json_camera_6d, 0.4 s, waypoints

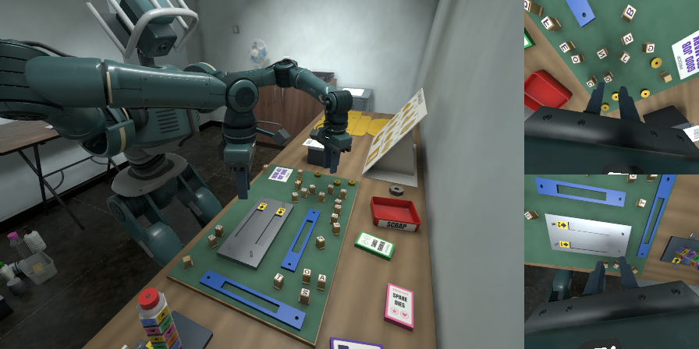R -40 32 558, 2 86 51, -9 51 -86, 26. L 219 -24 810, 2 86 51, -40 -46 80, 26. Base. Camera 511, -2 -86 -51
{"right": {"position": [-0.040, 0.032, 0.558], "rotation": [0.996, 0.028, -0.084, -0.087, 0.508, -0.857], "gripper": 0.026}, "left": {"position": [0.219, -0.024, 0.810], "rotation": [-0.918, 0.218, -0.331, -0.395, -0.459, 0.796], "gripper": 0.026}, "base": [0.000, 0.000, 0.000]}

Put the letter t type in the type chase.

{"right": {"position": [-0.018, 0.092, 0.585], "rotation": [0.618, 0.385, -0.686, -0.786, 0.331, -0.522], "gripper": 0.026}, "left": {"position": [0.219, -0.024, 0.811], "rotation": [-0.918, 0.217, -0.331, -0.395, -0.459, 0.796], "gripper": 0.026}, "base": [-0.001, 0.000, 0.000]}
